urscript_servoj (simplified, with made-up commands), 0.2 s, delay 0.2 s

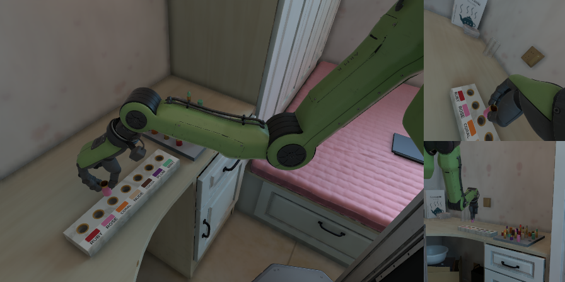R joints 27 -7 77 -68 -10, 628 -82 107, -1 0 -100, 98 20 -1, 12, tips 15 33 124, 24 59 125, 6 61 125, -10 43 56. Torso joints 767. Camera 370 276 601, 5 -74 -67, -99 -12 6
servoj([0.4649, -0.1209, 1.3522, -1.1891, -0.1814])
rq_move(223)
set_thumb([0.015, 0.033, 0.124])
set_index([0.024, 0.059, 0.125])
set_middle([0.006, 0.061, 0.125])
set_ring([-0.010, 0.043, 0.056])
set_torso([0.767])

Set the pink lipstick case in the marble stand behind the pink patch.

servoj([0.5125, -0.1646, 1.1390, -1.0231, -0.2368])
rq_move(255)
set_thumb([0.017, 0.045, 0.120])
set_index([0.023, 0.052, 0.123])
set_middle([0.006, 0.055, 0.123])
set_ring([-0.010, 0.042, 0.056])
